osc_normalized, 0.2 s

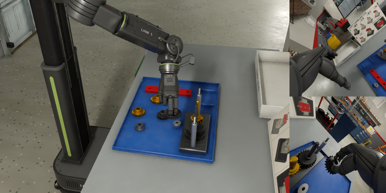R 522 -456 141, 1 -4 -100, 16 -99 4, 17, tips 13 25 104, 20 54 105, 5 55 105, -8 35 47, -18 35 42. L 500 -102 486, 0 0 -100, -100 0 0, 81, tips 13 10 103, 18 -89 104, 3 -90 105, -11 -90 102, -24 -88 86. Base. Camera 644 -1302 797, -20 79 -58, 98 22 -4

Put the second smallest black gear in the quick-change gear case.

[0.184, 0.045, 0.187, 0.000, 0.000, 0.000, 0.94, 0.000, 0.000, 0.000, 0.000, 0.000, 0.000, 0.000, 0.000, 0.000, -0.003, 0.008, -0.005, 0.000, 0.000, 0.000, 0.002, 0.001, -0.001, 0.000, 0.000, 0.000, -1.00, 0.000, 0.000, 0.000, 0.000, 0.000, 0.000, 0.000, 0.000, 0.000, 0.000, 0.000, 0.000, 0.000, 0.000, 0.000, 0.000, 0.000, 0.000]
